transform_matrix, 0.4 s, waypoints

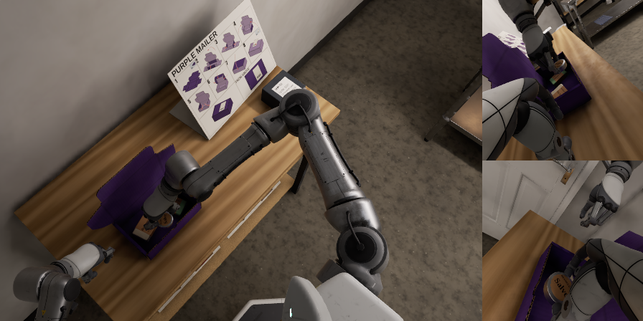R 578 -26 92, 0 0 -100, 17 99 0, 27, tips 15 20 123, 17 78 123, 7 49 67, -11 47 60. L 597 193 117, 0 0 -100, -10 99 0, 17, tips 16 -27 122, 18 -74 123, 7 -47 80, -11 -44 71. Base. Camera 170 115 1303, 27 -33 -90, -74 -67 2
right matrix: -0.986 0.165 0.000 0.578 0.165 0.986 0.002 -0.026 0.000 0.002 -1.000 0.092; gripper: 0.027; thumb: 0.015 0.020 0.123; index: 0.017 0.078 0.123; middle: 0.007 0.049 0.067; ring: -0.011 0.047 0.060
left matrix: -0.995 -0.104 -0.002 0.597 -0.104 0.995 0.001 0.193 0.002 0.001 -1.000 0.117; gripper: 0.017; thumb: 0.016 -0.027 0.122; index: 0.018 -0.074 0.123; middle: 0.007 -0.047 0.080; ring: -0.011 -0.044 0.071
base: 0.000 0.000 0.000

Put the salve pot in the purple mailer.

right matrix: -0.986 0.166 -0.003 0.583 0.166 0.986 0.001 -0.027 0.003 0.000 -1.000 0.029; gripper: 0.012; thumb: 0.015 0.034 0.120; index: 0.019 0.064 0.120; middle: 0.007 0.048 0.067
left matrix: -0.995 -0.104 -0.002 0.598 -0.104 0.995 0.002 0.192 0.002 0.002 -1.000 0.117
